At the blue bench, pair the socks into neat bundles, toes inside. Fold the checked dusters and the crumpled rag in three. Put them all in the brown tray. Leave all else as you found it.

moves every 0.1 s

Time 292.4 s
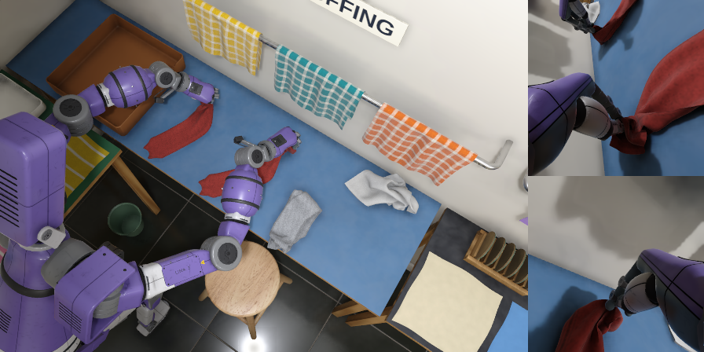C569 R524823403532591525573460556000t510553621i520540621m504556628r487547622e472793304 L455828448520588542409500542000t517455624i521443627m503451625r488454622e366770398

L501499502t500487493i499510495m501497499r499490501
Lt498510499i500495498m500488500r500485500
L501499501t498519500i499487499m501484500r500485500
L501500501t498521501i500490499m501484501
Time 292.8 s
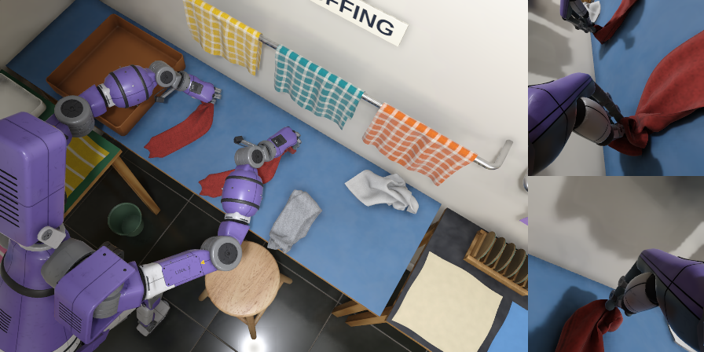C569 R524823403532591525573460556000t510553621i520540621m504556628r487547622e472793304 L455828449520588543409500542008t516462623i521439625m503440624r487440622e368770397

L502499501t499514501m501491501r500492500
L502499502t500504500i500500499m500497500
Li500501500m500501500
hold
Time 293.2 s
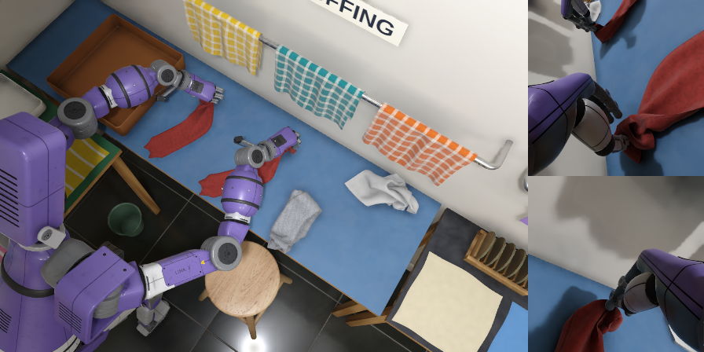C569 R524823403532591525573460556000t510553621i520540621m504556628r487547622e472793304 L455827449520588543409500542028t515475624i521432625m504432625r487432622e370771395

Lt500499500
hold
hold
L499491500499500499500t500503500i500497500m500497500r500497500
L498480499497500498500
